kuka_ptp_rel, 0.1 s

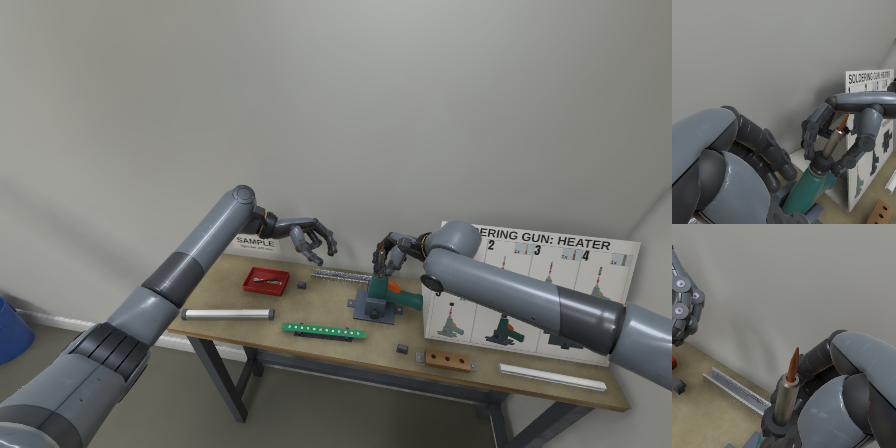R joints 59 46 -73 92 57 -33 63, 647 -2 167, -12 45 -88, 97 25 0, 26, tips 17 25 123, 25 67 125, 6 67 125, -13 41 67. L joints 35 34 -15 74 97 -73 0, 626 133 205, -40 -72 -57, -87 49 -1, 28, tips 17 -25 124, 25 -69 125, 6 -69 125, -13 -40 66. Torso joints 702. Base. Camera 135 16 708, 76 14 -63, 18 -98 0

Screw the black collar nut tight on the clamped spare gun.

R: PTP_REL {A1 -0.31, A2 -0.02, A3 0.24, A4 0.18, A5 -0.99, A6 -0.26, A7 1.05}
R: GRIP(10.5)
R: SET_ring({ring_x 0.1, ring_y 0.0, ring_z -1.2})
L: GRIP(27.5)
